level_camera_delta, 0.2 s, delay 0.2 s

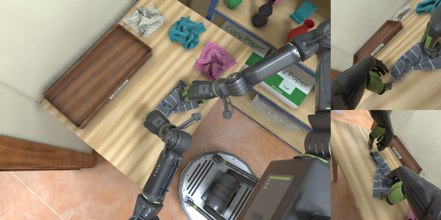R 125 885 267, -6 100 1, -99 -6 11, 28, tips 15 25 124, 21 68 126, 4 69 125, -13 69 121, -27 71 109. L -19 874 175, -4 100 3, 66 4 -75, 29, tips 15 -25 125, 21 -69 125, 4 -69 125, -12 -70 122, -28 -72 110. Base. Camera 933, 1 97 25, 100 -1 0

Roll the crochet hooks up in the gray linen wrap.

R499499499500500500499t500500500i500499500m500499500r500501500l500500500 L499499498500500500501t500500500i500501500m500501500r500501500l500500500 B500500500
